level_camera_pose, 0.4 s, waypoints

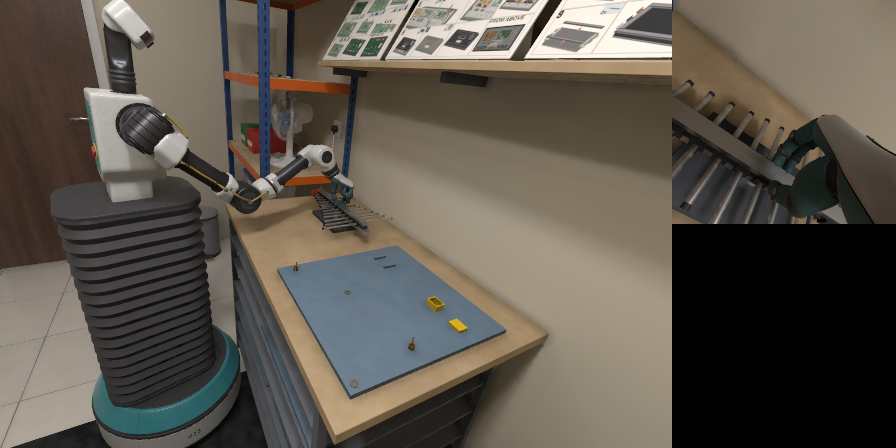R 56 452 1180, 0 100 -1, 88 0 47, 14, tips 15 31 124, 23 60 125, 6 60 125, -10 43 56, -22 41 51. Base. Camera 542, 4 42 91, 100 -9 0
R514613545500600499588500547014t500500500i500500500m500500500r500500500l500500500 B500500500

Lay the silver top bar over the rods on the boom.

R514613545500600499588500547029t500492500i500509500m500510500r500499504l500500502
